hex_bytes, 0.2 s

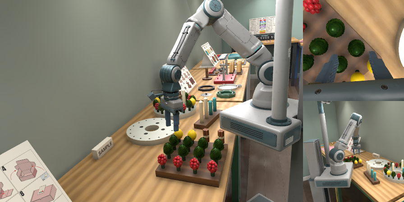R 37 411 891, -7 100 -4, -43 1 90, 55. Base. Camera 559, -4 31 95, 99 12 0

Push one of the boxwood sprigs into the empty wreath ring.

8018068158027FE7E27FC800800800
